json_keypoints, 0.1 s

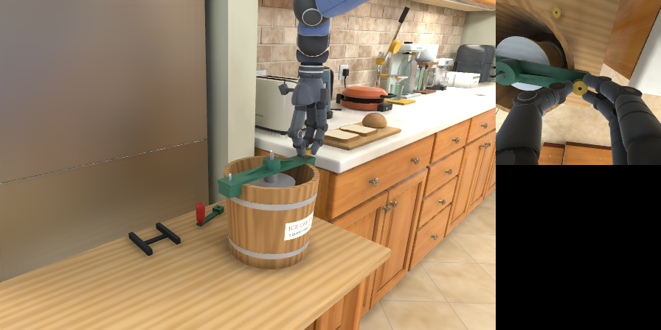R 476 -849 246, 0 0 -100, -31 -95 0, 14, tips 0 -20 177, 15 17 178, -15 18 178. Base. Camera 290 39 513, 34 -88 -34, -93 -37 2
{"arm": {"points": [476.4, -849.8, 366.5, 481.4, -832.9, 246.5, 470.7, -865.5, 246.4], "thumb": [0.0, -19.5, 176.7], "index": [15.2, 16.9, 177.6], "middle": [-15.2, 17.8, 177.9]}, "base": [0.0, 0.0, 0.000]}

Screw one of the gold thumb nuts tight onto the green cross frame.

{"arm": {"points": [477.4, -850.0, 366.6, 483.4, -842.3, 246.5, 469.2, -857.1, 246.6], "thumb": [0.0, -8.5, 172.6], "index": [15.2, 9.0, 174.6], "middle": [-15.2, 8.7, 174.9]}}
